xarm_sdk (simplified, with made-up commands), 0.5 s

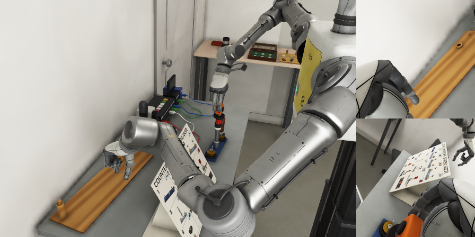R 381 -356 1050, 0 0 -100, 23 97 0, 42, tips 13 18 134, 26 76 135, 8 77 135, -11 47 60. L 660 160 1030, 0 1 -100, -87 49 0, 16, tips 15 -28 135, 17 -73 136, 7 -47 80, -11 -44 71. Base. Camera 350 985 1703, 14 -87 -48, -98 -17 3
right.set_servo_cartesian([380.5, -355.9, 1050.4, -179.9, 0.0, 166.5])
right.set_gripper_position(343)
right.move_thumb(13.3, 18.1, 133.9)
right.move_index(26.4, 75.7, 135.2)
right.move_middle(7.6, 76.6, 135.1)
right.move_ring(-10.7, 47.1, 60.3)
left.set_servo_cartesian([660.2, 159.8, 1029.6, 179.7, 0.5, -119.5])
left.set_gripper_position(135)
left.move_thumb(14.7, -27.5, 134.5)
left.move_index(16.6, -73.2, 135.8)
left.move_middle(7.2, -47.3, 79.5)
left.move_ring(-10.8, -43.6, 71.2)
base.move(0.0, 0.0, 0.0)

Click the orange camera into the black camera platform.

right.set_servo_cartesian([380.9, -354.9, 1039.5, -180.1, 0.1, 166.5])
right.set_gripper_position(224)
right.move_thumb(15.3, 61.1, 119.9)
right.move_index(23.2, 54.8, 128.9)
right.move_middle(5.7, 56.5, 127.4)
right.move_ring(-10.7, 47.2, 60.3)
left.set_servo_cartesian([659.9, 160.3, 1029.7, 179.8, 0.4, -119.5])
left.set_gripper_position(132)
left.move_thumb(15.0, -27.2, 134.5)
left.move_index(17.2, -73.5, 135.8)
left.move_middle(7.1, -46.9, 79.1)
left.move_ring(-10.8, -44.0, 70.7)
